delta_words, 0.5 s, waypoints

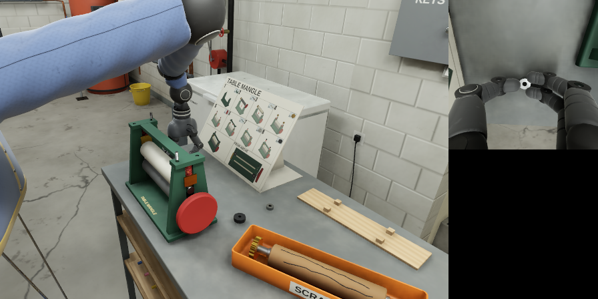R -140 577 1040, 0 100 0, -82 0 -57, 9, tips 0 -16 156, 15 15 159, -15 15 160. Camera 581, 1 45 89, 100 -2 0

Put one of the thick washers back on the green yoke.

R left 13 up 184 near 24 close 9t500505498i500494497m500494497
